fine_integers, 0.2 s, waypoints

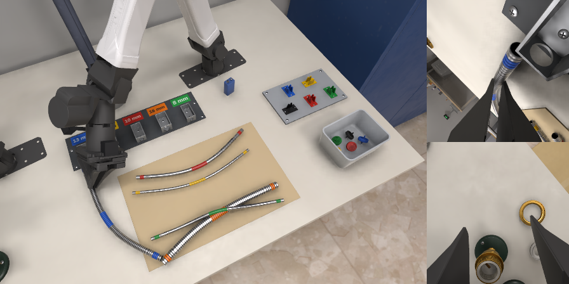R 356 -332 127, 29 27 -92, 80 -59 8, 75. L 237 -128 23, 60 -45 -66, -1 82 -57, 10. Camera 600 -25 637, -44 26 -86, 53 85 -1
35630,-33167,12747,-26421,-13639,-5971,7500,23670,-12756,2345,-2613,24062,-7483,1031

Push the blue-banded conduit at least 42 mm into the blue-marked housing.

35626,-33173,12744,-26423,-13636,-5970,7500,23670,-12755,2361,-2621,24073,-7453,29
